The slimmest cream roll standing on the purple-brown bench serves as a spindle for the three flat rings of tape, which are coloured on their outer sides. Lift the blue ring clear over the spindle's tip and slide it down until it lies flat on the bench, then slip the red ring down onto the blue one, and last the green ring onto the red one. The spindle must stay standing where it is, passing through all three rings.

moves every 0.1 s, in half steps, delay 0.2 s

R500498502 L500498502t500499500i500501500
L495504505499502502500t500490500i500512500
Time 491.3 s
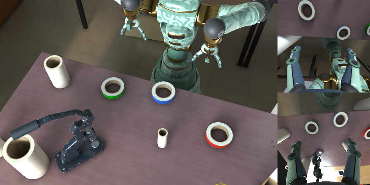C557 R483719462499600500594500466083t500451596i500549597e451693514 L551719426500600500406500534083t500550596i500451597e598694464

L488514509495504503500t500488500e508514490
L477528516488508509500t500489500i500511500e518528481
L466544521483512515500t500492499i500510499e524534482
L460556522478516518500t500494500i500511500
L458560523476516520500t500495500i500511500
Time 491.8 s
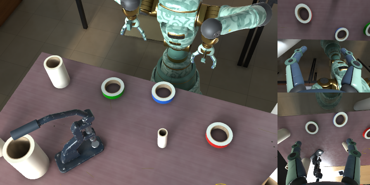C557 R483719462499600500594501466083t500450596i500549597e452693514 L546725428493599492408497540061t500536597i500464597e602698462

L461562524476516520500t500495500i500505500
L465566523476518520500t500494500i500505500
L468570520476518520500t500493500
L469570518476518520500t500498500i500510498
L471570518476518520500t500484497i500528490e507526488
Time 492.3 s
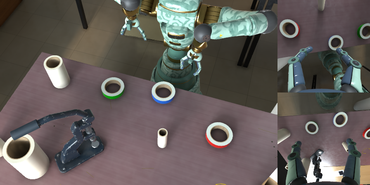C557 R483719462499600500594501466083t500450596i500549597e452693514 L535743433473593473417492555041t500527597i500475597e608705460

L473572517476516518500t500493499i500509498e505524486
L475574515476516518500t500500501i500492502e502538477
L477574514476518520500t500507501e502562468
L479576514474518521500e506580466
L481576513474518521500t500502500e505592470
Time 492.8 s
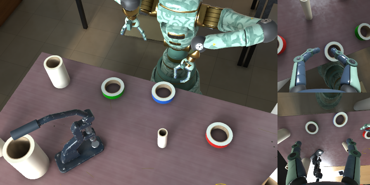C557 R483719462499600500594501466083t500450596i500549597e451693514 L527762436452578460429492570030t500522597i500481596e610716455

L480574511474518521500e502600477
Re500502498 L482574511474518521500e505604486
L484572510476516518500e505600497
L486564510479514516500e505592505
L489548507484510512500e504572509
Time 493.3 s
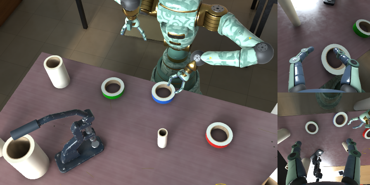C557 R483719462499600500594500466083t500450596i500549597e451693514 L522782439433558455442497581037t500524597i500476597e611741450

L493532506490506509500e504548509
L497516505495504503500
L499506502
hold
hold
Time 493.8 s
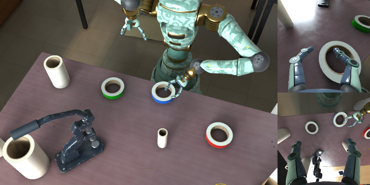C557 R483719462499600500594501466083t500450596i500549597e451693514 L520790440427550454447500585037t500524597i500476597e612752452

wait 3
L501496504
hold
hold
L499500502
L499508502
L501518504
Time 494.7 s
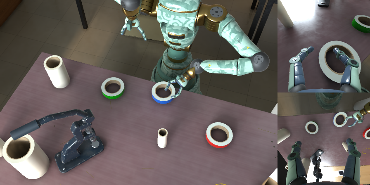C557 R483719462499600500594501466083t500450596i500549597e451693514 L520790440427550454447500585037t500524597i500476597e612752452

L501532504e502534510
L501540504e501544514
L502538501
L500530502t500494500i500506500
L500522502t500488500i500512500
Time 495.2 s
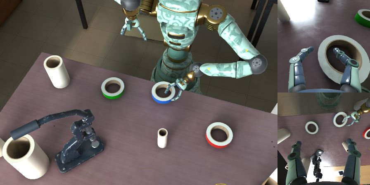C557 R483719462499600500594501466083t500450596i500549597e451693514 L520798440427550454447500585037t500524597i500476597e612760454

L500516502t500488500i500512500e500520508
Lt500494499i500508498
Lt500484493i500523489
Lt500474483i500535473
Lt500469476i500539463
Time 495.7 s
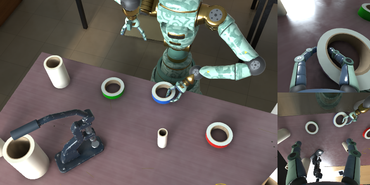C557 R483719462499600500594501466083t500450596i500549597e451693514 L520802440427550454447500585016t500514596i500486596e612763455

Lt500470476i500538463
Lt500469476i500539462
Lt500470477
Li500539461
hold
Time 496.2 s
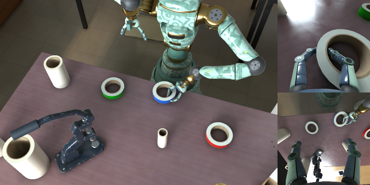C557 R483719462499600500594501466083t500450596i500549597e451693514 L520802440427550454447500585013t500511595i500487595e612763455

hold
L500488502
L500474500
L500456492500496500500e506492500
L500444477500494500500e506490500
L500440452500490502500
L498442428500484502500
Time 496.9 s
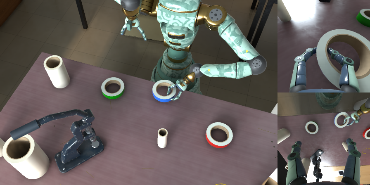C557 R483719462499600500594501466083t500450596i500549597e451693514 L520794438428550453445500584013t500511595i500487595e613761455

L499446416500482500500
L498448412500482500500
L498448412500482500500
L498448412498480500500e471470476
L498450410498480500500
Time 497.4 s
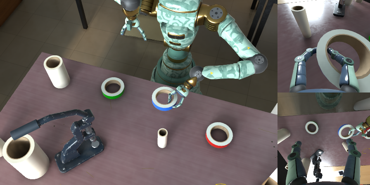C557 R483719462499600500594501466083t500450596i500549597e452693514 L520780415436550442433500574013t500511595i500487595e610754451

L500456409500482500500
L500466409500482500500
L498476412500482500500
L499486422500486500500e460490481
L499494438500490500500e466494486
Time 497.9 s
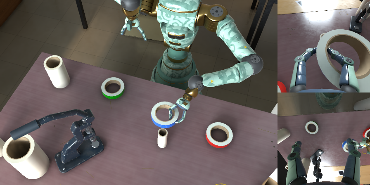C557 R483719462499600500594501466083t500450596i500549597e451693514 L520770390447550432421500561013t500511595i500487595e601749445

L500498459498492500500e475494490
R501500504 L500500477e484496494
L502498491e491500496
hold
hold
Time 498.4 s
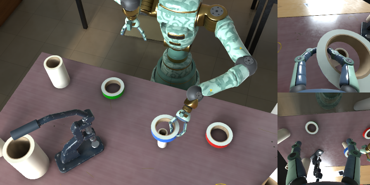C557 R483719462499600500594501466083t500450596i500549597e451693514 L520770379451550428418500557013t500511595i500487595e596747443

L498510500
L498522499
L498530500
L500536502
L500544502
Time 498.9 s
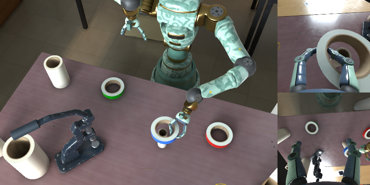C557 R483719462499600500594501466083t500450596i500549597e451693514 L520774379451549428418500557013t500511595i500487595e596749443

L500548502
L501558504
L501566504
L500568502e484532504
L500562502
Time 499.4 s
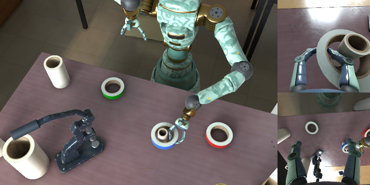C557 R483719462499600500594501466083t500450596i500549597e451693514 L520787379451550428418500557013t500511595i500487595e595756443

L501548504
L499534504
L500522502
L500516502t500476485i500535474
Lt500491496i500515494
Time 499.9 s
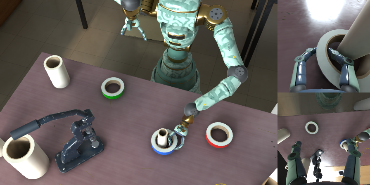C557 R483719462499600500594501466083t500450596i500549597e451693514 L520801379451550428418500557013t500511595i500487595e592764445

L501502504t500501500i500499500
Lt500503500i500497500
Lt500503500i500497500
Lt500502500
hold
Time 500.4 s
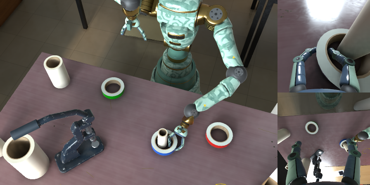C557 R483719462499600500594501466083t500450596i500549597e451693514 L520802379451549428418500557020t500515595i500484596e591765445

Lt500501500
hold
hold
L502498501
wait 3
L500486502
L502474501
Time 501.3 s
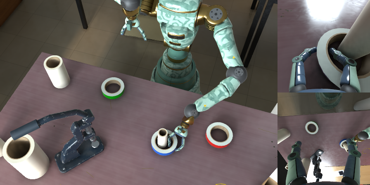C557 R483719462499600500594501466083t500450596i500549597e451693514 L520802379451550429418500557022t500516595i500483596e592765445

L510466508t500501500i500499500
L522464513500498500500t500507501i500494500
L545468522500494500500
L569472530500488500500t500506501i500495501
L588480531500480500500
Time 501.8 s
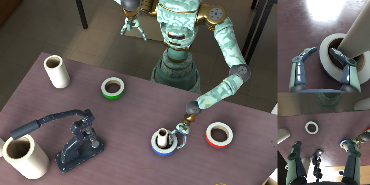C557 R483719462499600500594501466083t500450596i500549597e451693514 L524795380451550428417500556028t500520596i500480596e598761446

L595486526500472500500
L598492521500468500500e558508541
L600494520500468500500e554508544
L602494520500470500500e552500545
L599492518500470500500e548490542
